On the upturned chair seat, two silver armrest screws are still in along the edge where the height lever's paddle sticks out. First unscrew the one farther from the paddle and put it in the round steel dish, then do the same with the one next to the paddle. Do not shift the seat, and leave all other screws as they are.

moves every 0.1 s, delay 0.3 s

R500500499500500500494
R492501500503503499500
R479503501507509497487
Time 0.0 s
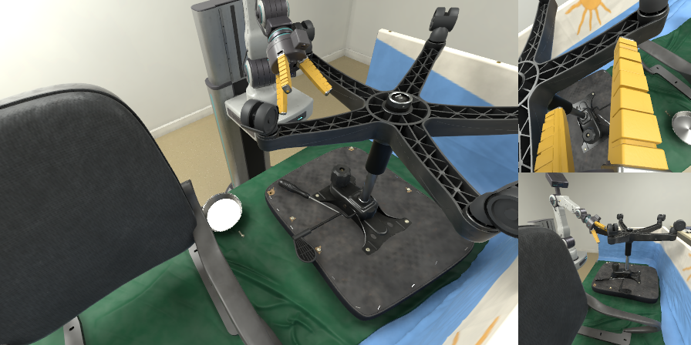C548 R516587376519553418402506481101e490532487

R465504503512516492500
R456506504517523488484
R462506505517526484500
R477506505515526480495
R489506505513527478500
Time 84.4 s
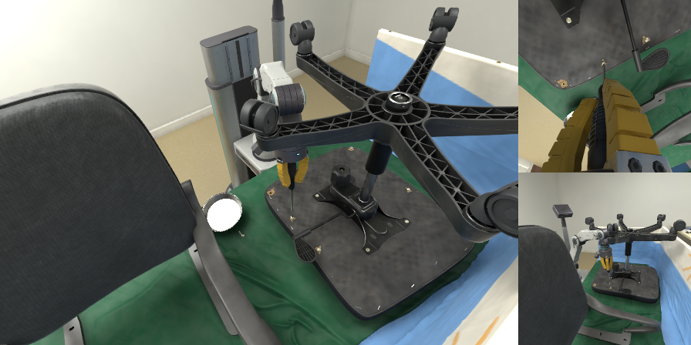C548 R511644366502599487544487411016e499604437

R499503500499448507500
R499503499500467505500
R499503499500487502500
hold
hold
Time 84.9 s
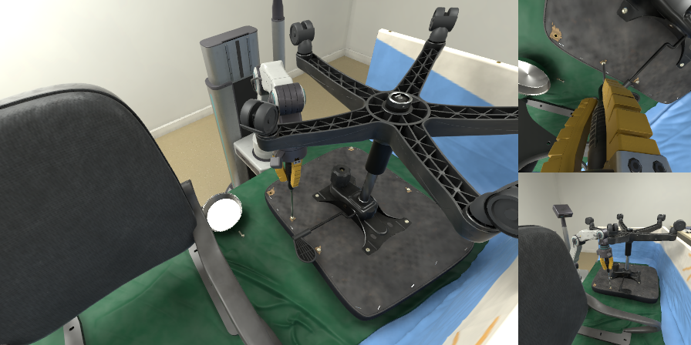C548 R511644367502599486599496486016e499604437

R499499499501505500500
R499495500501513498500
R498494501501530496500
R499496501502546494500
R500499500502553494500
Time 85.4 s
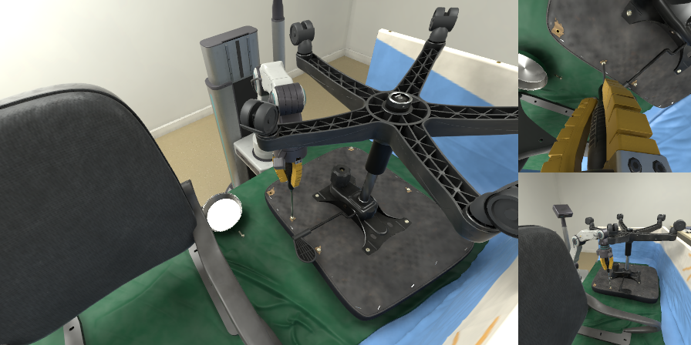C548 R511644366502599487599496486016e499604437

R500501499502553494500
R500500500502554494500
R500500500502554494500
R500500500502554494500
R500500500502554494500
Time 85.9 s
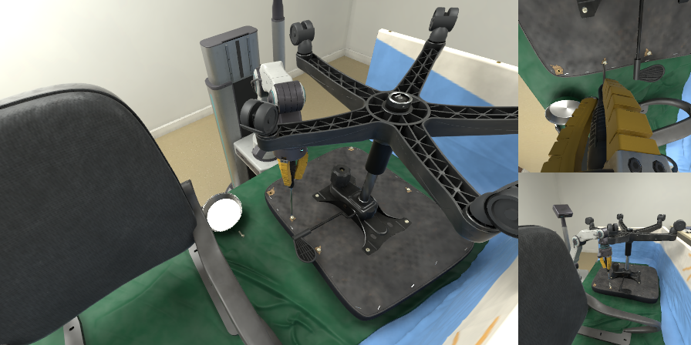C548 R510643367502599488552489415016e499604436

R500499500502554494500
R500499500501554494500
R500500500501554494500
R500500500501554494500
R501500499501554494500
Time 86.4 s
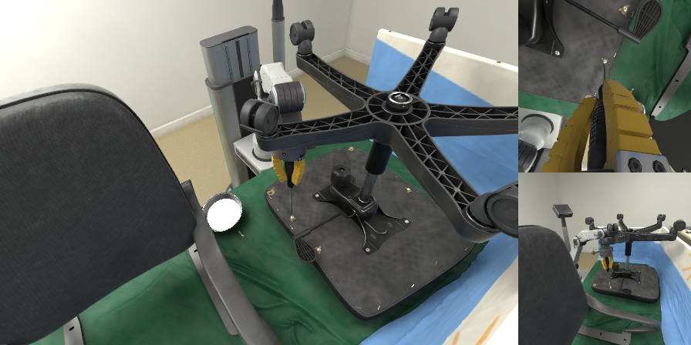C548 R510643367502599489454491412016e499605435

R501500500501554494500
R500500500501554494500
R500499500501554494500
R500499500501554494500
R500500500501554494500
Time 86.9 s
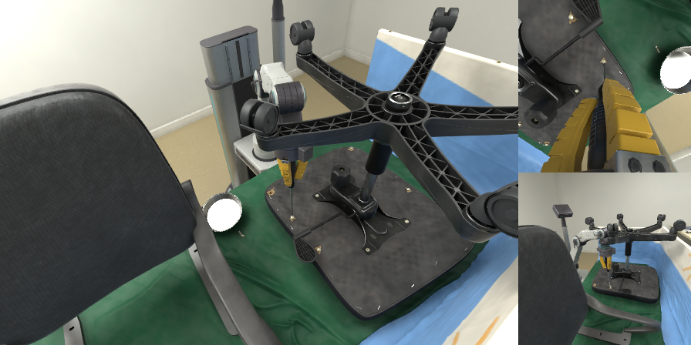C548 R511643367502599489400501493016e499605435

R500500500501554493500
R500500500500554493500
R500500500500554493500
R500500500501554493500
R500500499501554493500
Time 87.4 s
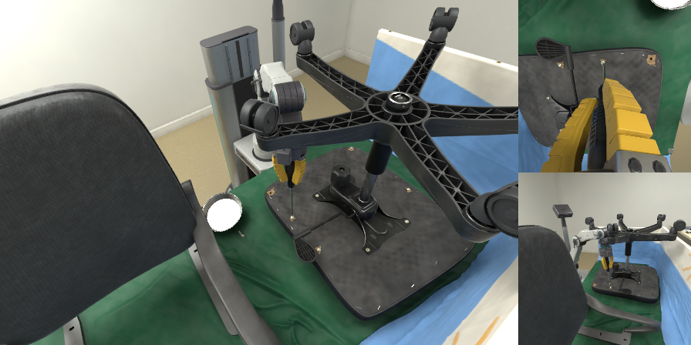C548 R511643367502599488442511581016e499605435

R500500499501550493500
R499499500501531496500
R499499500501511499500
R500500500500502500500
hold
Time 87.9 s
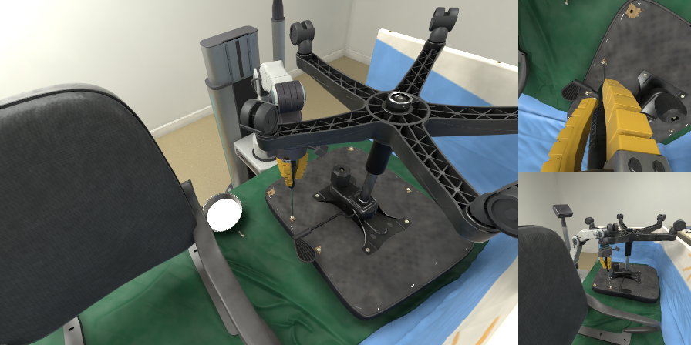C548 R511643367502599487533512594016e499604436

hold
R500501499500500500500
R500503499
R500505499
R500505499500496500500
